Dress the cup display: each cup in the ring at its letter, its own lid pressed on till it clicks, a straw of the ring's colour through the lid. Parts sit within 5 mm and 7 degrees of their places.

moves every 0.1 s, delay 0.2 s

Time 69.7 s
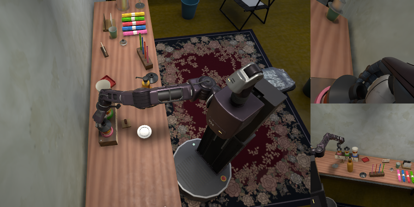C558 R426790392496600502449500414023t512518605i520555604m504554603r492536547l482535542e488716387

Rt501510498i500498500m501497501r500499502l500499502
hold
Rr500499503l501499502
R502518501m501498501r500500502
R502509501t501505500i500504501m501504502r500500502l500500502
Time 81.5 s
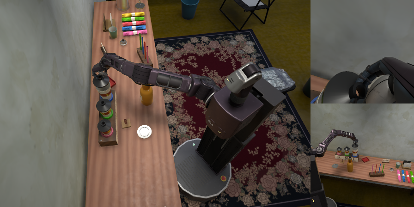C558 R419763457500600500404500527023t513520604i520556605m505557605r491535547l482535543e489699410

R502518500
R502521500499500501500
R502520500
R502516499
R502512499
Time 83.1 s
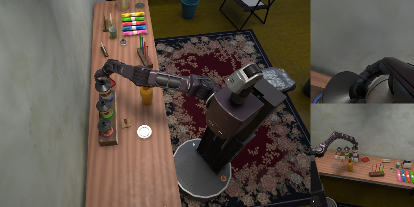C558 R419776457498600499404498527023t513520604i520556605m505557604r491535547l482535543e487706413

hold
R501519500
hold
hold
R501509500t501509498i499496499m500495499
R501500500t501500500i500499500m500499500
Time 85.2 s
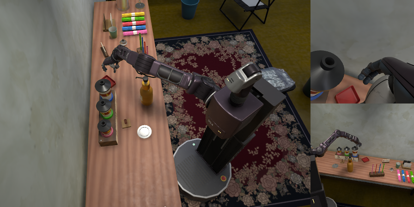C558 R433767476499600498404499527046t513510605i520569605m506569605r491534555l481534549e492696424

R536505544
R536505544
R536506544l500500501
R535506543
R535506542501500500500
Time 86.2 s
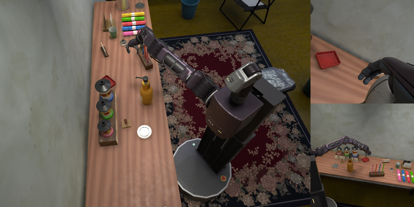C558 R467772519500600500404500526046t513510605i520569605m506569605r491534556l482533550e507705456

hold
hold
R500500498
hold
hold
hold
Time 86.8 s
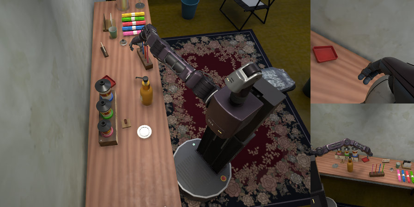C558 R471773524500600500404500526046t513510605i520569605m506569605r491534556l482533550e510709460

R500500498
hold
hold
R500501498
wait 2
B498497500
B491490500
B482480500
B473470500
B466461500
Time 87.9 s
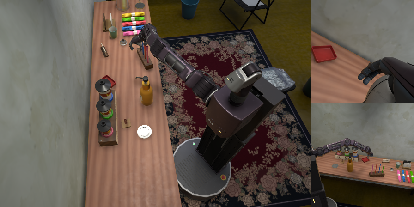C558 R471772525500600500404500527046t513510605i520569605m506569605r491534556l482533550e510709462

B461456501
B459454501
B460455500
B462457500
B468463500
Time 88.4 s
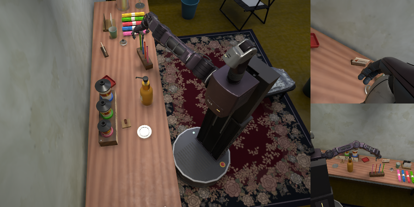C558 R473773557500600500404500526046t513510605i520569605m506569605r491534556l482533550e512709489

B475471500
B483481500
hold
hold
hold
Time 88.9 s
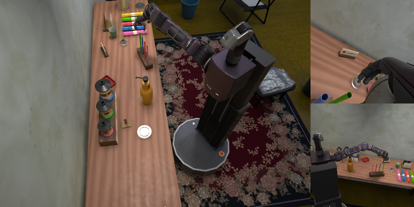C558 R475773578500600499404500526046t513510605i520569605m506569605r491534556l482533550e514708512

hold
hold
hold
hold
hold
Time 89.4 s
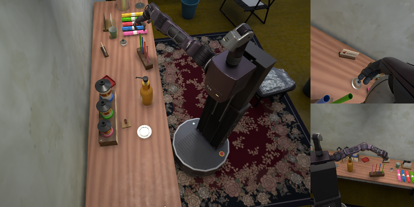C558 R475773577500600500404500526046t513510605i520569605m506569605r491534556l482533550e514709512

hold
hold
hold
R499508500t500505500i500495500m500496500
R497517501m500495500
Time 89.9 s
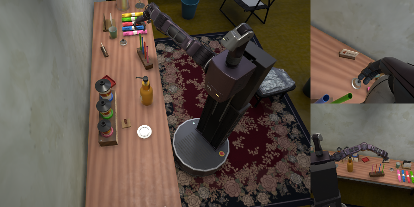C558 R475773577500600500404500526046t513510605i520569605m506569605r491534556l482533550e514709512

R496526502i500495500
R497529502t500504500i500495500m500495500
R499526500t500505500i500495500m500496500
R500520499i500495500m500495500
R500512498t500505500i500494500m500495500
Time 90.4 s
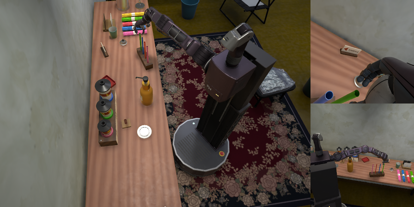C558 R474783578500600500404500526034t513516605i520562605m506562605r491534556l482533550e517715516

Rt500505500i500494500
Rt500505500i500494500m500496500
Rt500505500i500494500m500495501
Rt500505500i500494500
Rt500506500i500494500m500495500
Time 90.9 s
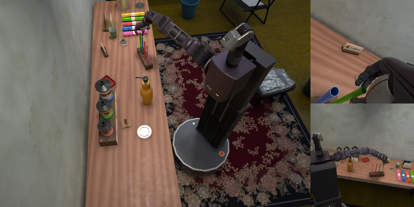C558 R473787578500600500404500526019t513523605i520553606m505556605r491534556l482533550e519718517

Rt500506500i500494500m500494500
Rt499506500i500494500m500494500
Rt499506500i499495500m500494500
Rt500505499i499497499m500498499
Rt501510496i499496498m499496497r500500498l500500499
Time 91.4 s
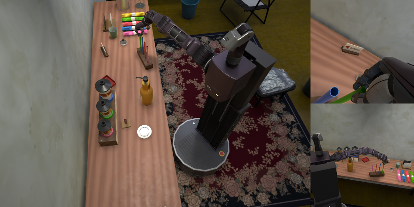C558 R473787578500600500404500526005t513529606i521545606m506549606r491534556l482533550e519718517

Rt502514494i499495497m499494496l501500498
Rt502513495i499498498m499495497r500500497
Rt502511496i499500499m500496498l501500498
Ri500500499r500500498l501500498
Ri500500499r500500498
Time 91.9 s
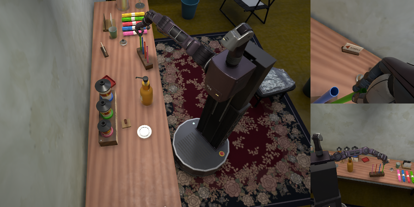C558 R473787578500600500404500526003t512529605i520542605m505548605r492534553l482533548e519718517

Ri500500499r500500498l500500498
R501496498t501508498i500501500m500497499r500500498l500500498
R501488498t501507498m500498499
R501478498r500501499l500501499
R500467498t501507498i500501500l500501500
R494462491r500501500
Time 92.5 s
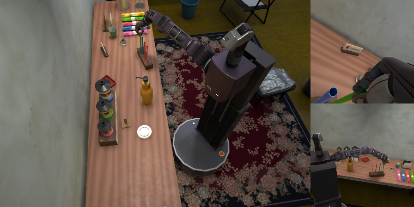C558 R474785578500600500404500526004t512529605i520542606m505548605r492534550l482533545e518717517

R485462478500498500500t501506499i500502500m500498499r500501501l500500501
R477466466500496499500i500502500r500500501
R473469459500495499500t501505499r500500501l500499501
R472472456500495500500r500500501
R473474455500494500500i501502500r500500501l501500501
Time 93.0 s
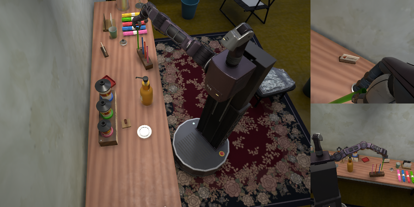C558 R469768572500600500403500524004t512528605i519543606m505548605r492535551l482534546e511705508

R474475454500493500500i501502500m500499500r500500501
R475475454500493500500i501502500
R476475452500493500500m500499499r500500501l500500501
R477476452500493500500i500502500m500498499
R477477451500492500500i500502500
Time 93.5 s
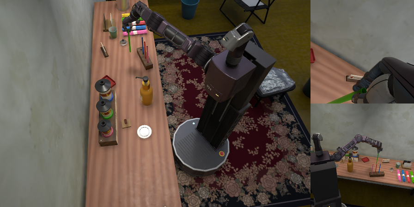C558 R456756552500600500401500515005t512528605i520543606m505549606r492535552l482534547e504692491

R479477451500492500500
R480477451499491500500
R481477450499491500500
R481478450500491500500
R482479449500491500500
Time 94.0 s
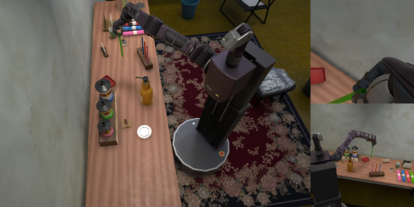C558 R445744529500600501400500502005t512528605i520543606m505549606r492535553l482534548e501684474

R483479448500491500500
R485479448500491500500
R486479447500491500500
R487480447499492500500
R487481447499492500500
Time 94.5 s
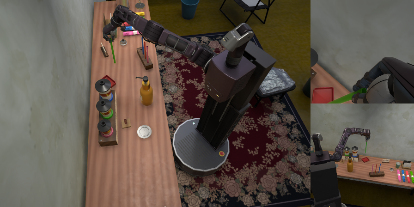C558 R435733504500600500401500487005t512528605i520543606m505549606r492535553l482534548e501680458

R488482447500491500500
R490483446500491500500
R491485445500492501500
R492486445499492501500e505498483
R493488444499493500500e507495487
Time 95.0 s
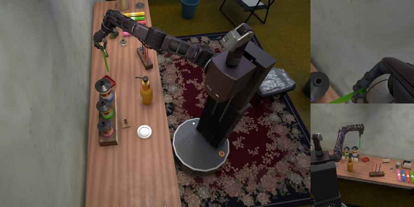C558 R428723478500600501404501472005t512528605i520543606m505549606r492535553l482534548e503679446

R494490444500493500500e506496487
R496492443500493500500
R497498443500494500500
R499506443499494500500
R500516449499495501500
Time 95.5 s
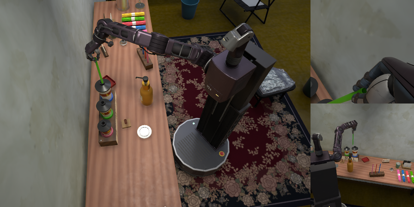C558 R423716447500600501409501459005t512528605i520543606m505549606r492535553l482534548e506679436

R502525461500496501500
R503529475500497500500
R503526487500497500500
R502518495
hold
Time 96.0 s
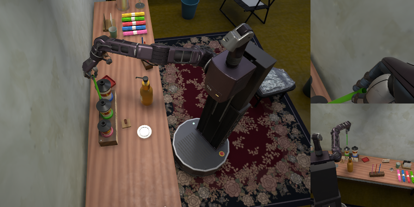C558 R423724425500600501412500452005t512528605i520543606m505549606r492535553l482534548e507684426

R502502500
hold
hold
hold
hold
R503500501
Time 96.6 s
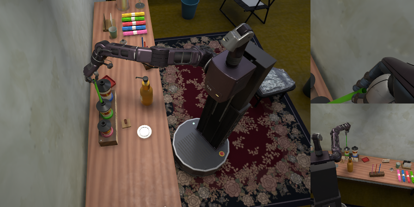C558 R423729424500600500413500451005t512528605i520543606m505549606r492535553l482534548e507686424

hold
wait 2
R502501500
R502503501
R503505501
R503506501
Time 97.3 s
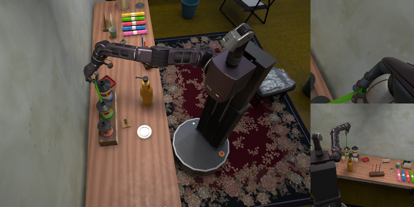C558 R423729424500600500413500451005t512528605i520543606m505549606r492535553l482534548e507685424

R503506501
R503506501
R503506501
R502506500
R502505500
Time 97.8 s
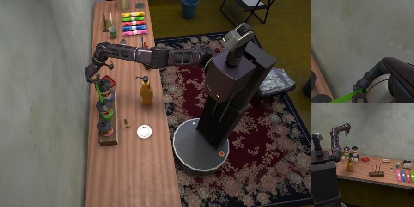C558 R423732425500600500413500451005t512528605i520543606m505549606r492535553l482534548e507686424

R502505500
R502505500
R502504499
hold
hold
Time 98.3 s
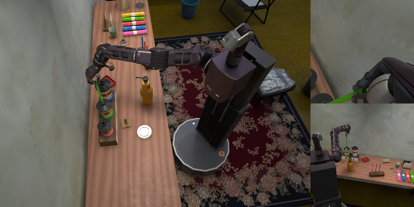C558 R424735425500600500413500451005t512528605i520543606m505549606r492535553l482534548e507687423

hold
R501508500
R501516499
R501528498501500500500
R501536496502500500500
R501542496502500500500
